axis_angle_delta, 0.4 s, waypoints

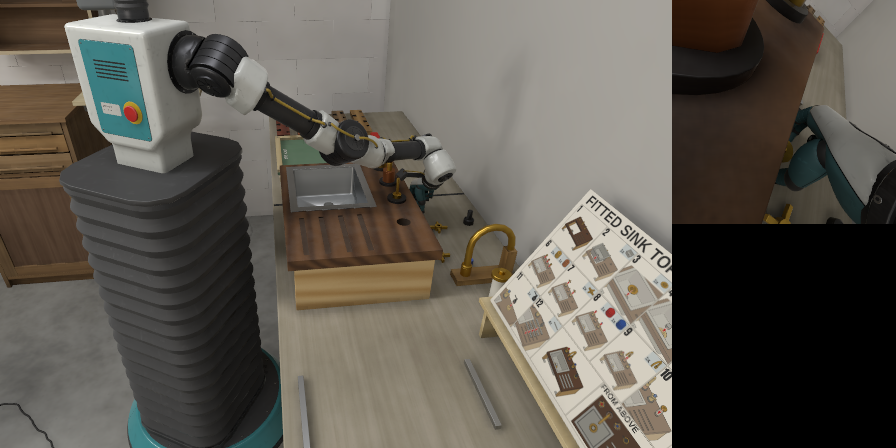R 470 -537 28, 0 0 -100, 87 50 0, 46, tips 15 17 124, 24 77 125, 6 77 126, -10 40 66, -21 39 59. Base. Camera -819 -781 786, 78 32 -54, 38 -93 1

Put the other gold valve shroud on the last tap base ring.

position: 0.1 0.0 -0.4; rotation: -0.92 0.36 0.13 0.1; gripper: 4.5; thumb: 0.1 0.0 0.1; index: 0.0 0.0 0.1; middle: 0.0 0.0 0.0; ring: 0.0 0.0 0.0; little: 0.1 -0.1 -0.1
base: 0.0 0.0 0.0
